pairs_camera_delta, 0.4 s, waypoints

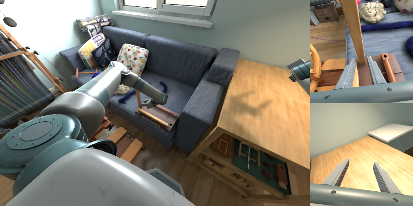R 781 -148 547, 78 -11 61, 38 86 -34, 70. L -107 5 933, -61 13 78, 56 -63 55, 35. Base. Head 32 49. Camera 1301, 0 -66 -75

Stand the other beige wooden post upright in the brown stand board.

R: position x=+0 y=+0 z=+0 | L: position x=+44 y=+37 z=-39 rotation rx=-2.1 ry=+2.9 rz=-2.7 grip=+11 | base forward=+0 left=+0 turn_left=-0.1 | head pan=-0.1 tilt=+0.0
